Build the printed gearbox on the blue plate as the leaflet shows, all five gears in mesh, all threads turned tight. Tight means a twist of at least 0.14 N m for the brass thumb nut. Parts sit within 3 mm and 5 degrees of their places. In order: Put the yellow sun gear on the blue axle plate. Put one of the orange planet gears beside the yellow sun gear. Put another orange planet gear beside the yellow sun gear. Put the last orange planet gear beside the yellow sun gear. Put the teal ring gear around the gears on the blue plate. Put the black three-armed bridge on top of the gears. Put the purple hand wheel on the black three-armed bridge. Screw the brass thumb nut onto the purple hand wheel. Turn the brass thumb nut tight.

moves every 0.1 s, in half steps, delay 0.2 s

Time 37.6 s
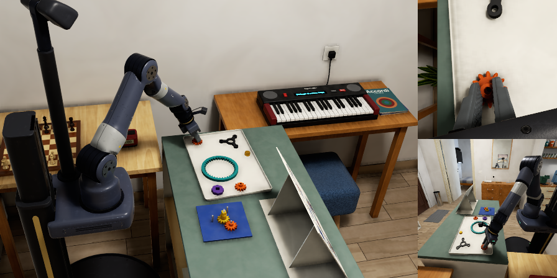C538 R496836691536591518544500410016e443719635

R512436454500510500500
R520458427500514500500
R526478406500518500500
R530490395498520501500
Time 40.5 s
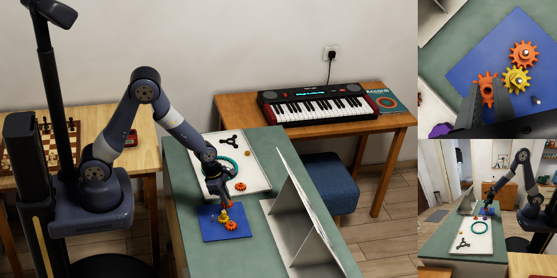C538 R525828582539592488471500404016e454706586

R503508500
R502508499
R500510500
R500510500
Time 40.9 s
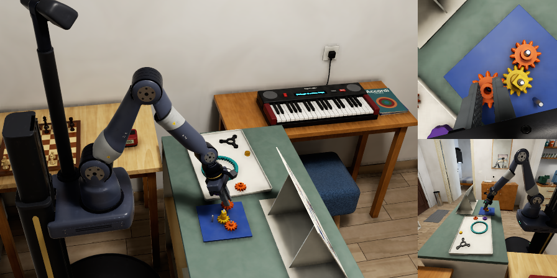C538 R526830582538592488471500404016e455707586

R499510498
R499510498
R499510498
R497508500
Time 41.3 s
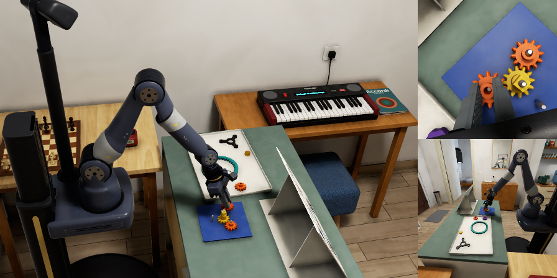C538 R526832582539592489471500404016e457708586

R497508500
R500510500
R499510498
R499510498
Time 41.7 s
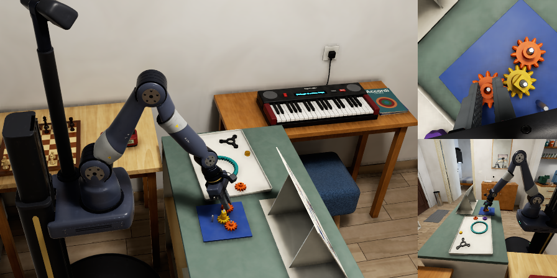C538 R526834582539591489471500404016e459709586

R499510498
R499510498
R497508500
R497510500
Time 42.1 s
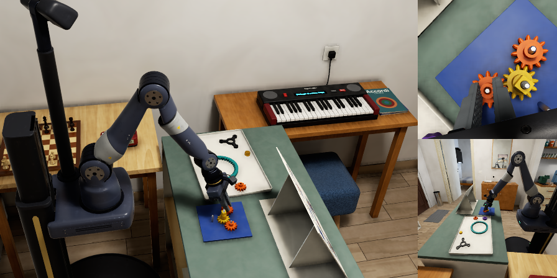C538 R526837582539592488471500404016e461711586

R499510498
R499510498
R499506498
R499500498
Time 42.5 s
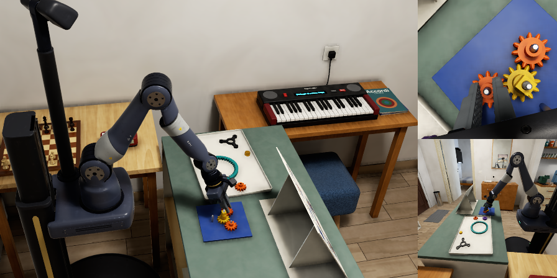C538 R526839582539591488471500404016e463712586

hold
hold
hold
hold
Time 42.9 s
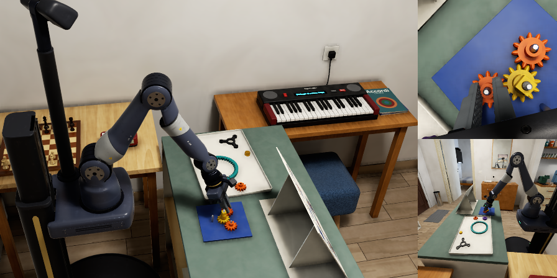C538 R526839582539591488471500404016e462712586

hold
R499500498500500500510
R497500500500500500506
hold
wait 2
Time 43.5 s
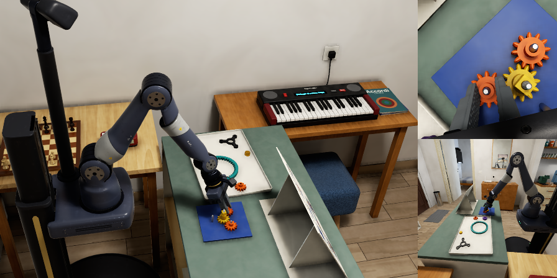C538 R526839582539591488471500404022e462712586

hold
R500484500
R500468500
R500442500
R501426502
R507436515500498500500
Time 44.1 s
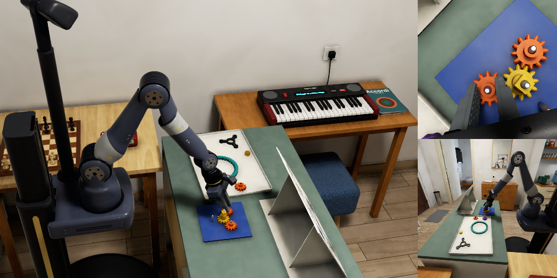C538 R526836582539591488471500404022e460710586

R514458533498496501522
R523484559500494503500
R531500581501492502500
R537508592501490502500
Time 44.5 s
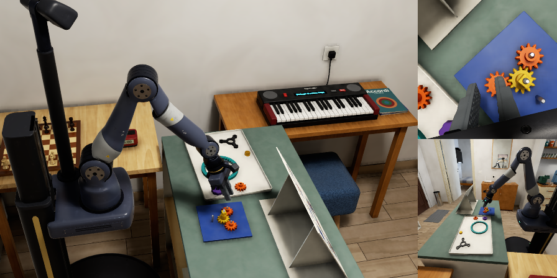C538 R527823585539592489472500404022e451705587

R538512596500490500500
R535528593500492500500
R530542584501492502500
R521544557503494500500
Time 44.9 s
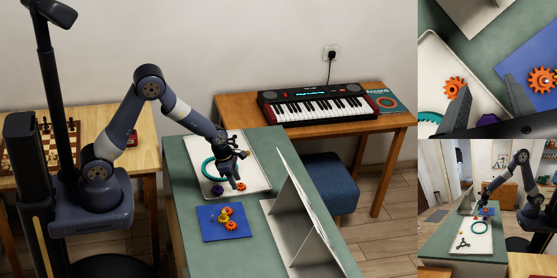C538 R535824604538592491479499402044e457709595

R512536534502496499500
R506518513
hold
R499498498
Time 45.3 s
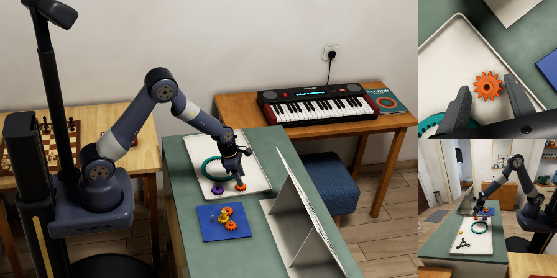C538 R541833618538592493483499401044e466717604

hold
R499500498500500500485
R497504497
R497510497
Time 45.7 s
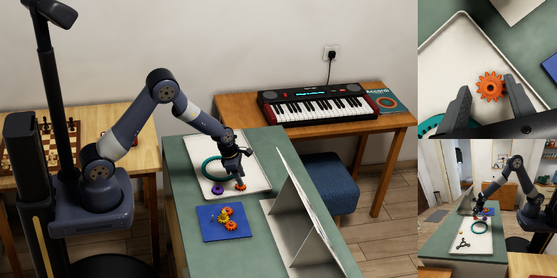C538 R541834619538592493483500401039e466717604

R497518497
R499524498
R499520498502500499500
R499512498
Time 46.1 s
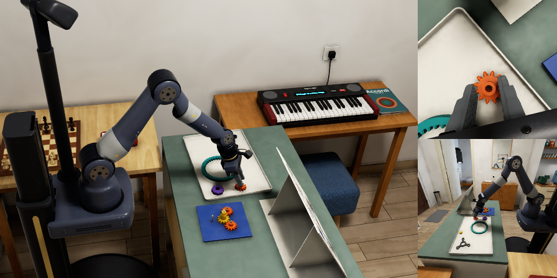C538 R541838618538592493483500401029e468719604

R497506497
hold
hold
R497498500500500500471
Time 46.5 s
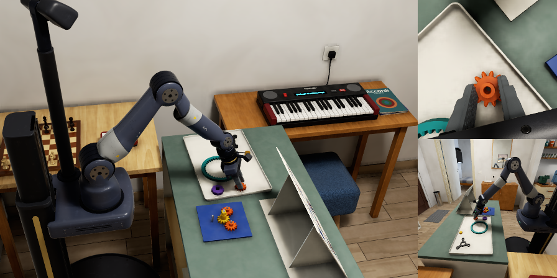C538 R541840618539592494483500401029e468720604

hold
hold
hold
hold
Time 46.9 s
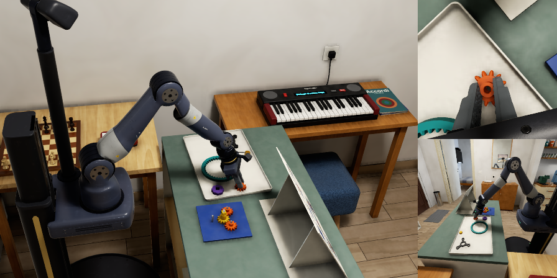C538 R541839618538592494483500401017e468720605

hold
R499484498
R499466498
R499438498
R496418493500502500500
R487422477500506500500
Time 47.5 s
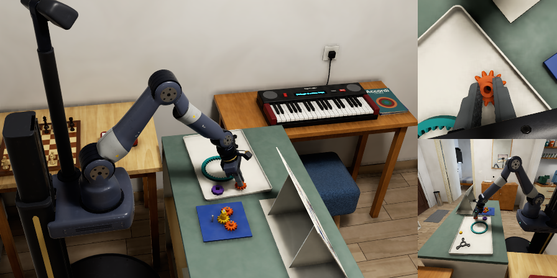C538 R540835618538592494483500401016e465716603

R474440456500510500500
R462466432500516500500
R451484416500520500500
R445494408500520500500
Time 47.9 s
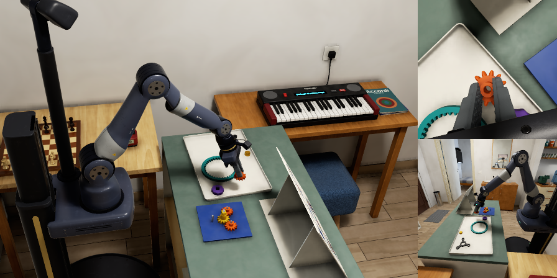C538 R538821614538592492479500402016e457710599

R442496405498522501500
R445496405498522501500
R446496407498522501500
R446498410500522500500
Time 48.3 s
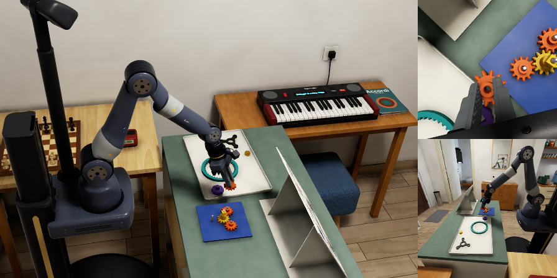C538 R525819592536592486463500407016e447702589

R450502417500520500500
R462520435498516501500
R476538458498510501500
R488544479
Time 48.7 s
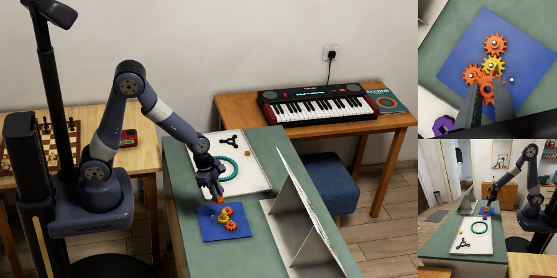C538 R514819574534592481449501414016e442700583

R495534494
R498520501
R498506501
hold
